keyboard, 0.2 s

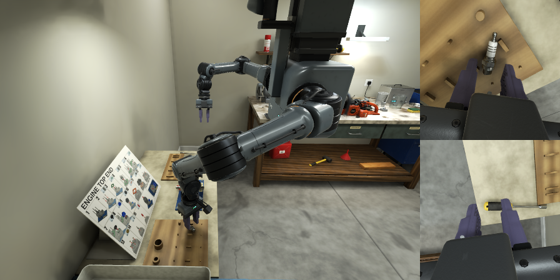R -32 470 1158, 0 97 -26, -100 1 1, 30. L -75 717 621, 0 100 0, 74 0 67, 34. Base. Camera 772, 0 46 89, 100 0 0

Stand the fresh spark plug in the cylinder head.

L> a1 f4 s1
